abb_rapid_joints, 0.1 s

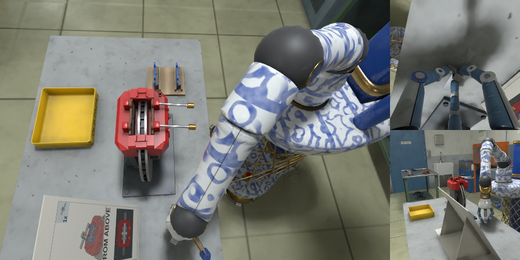R joints -18 58 19 84 -24 42 58, 523 272 24, 0 0 -100, 98 -21 0, 25, tips 0 -21 147, 18 9 147, -18 10 147. Torso joints 541. Base. Camera 570 286 754, -21 -36 -91, -95 28 11
MoveAbsJ [-18.2,57.6,18.5,84.1,-23.6,41.8,58.5], vmax, fine, tool0;
g_MoveTo 25.0;
Set_thumb [0.0,-20.9,146.7];
Set_index [17.8,9.4,147.5];
Set_middle [-17.9,9.6,147.3];
Set_torso [541.3];
Set_base [0.0,0.0,0.0];

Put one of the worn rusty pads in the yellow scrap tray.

MoveAbsJ [-17.5,55.5,19.4,84.8,-23.4,43.4,58.5], vmax, fine, tool0;
g_MoveTo 24.3;
Set_thumb [0.0,-20.6,146.7];
Set_index [17.7,10.3,146.8];
Set_middle [-18.2,9.5,147.6];
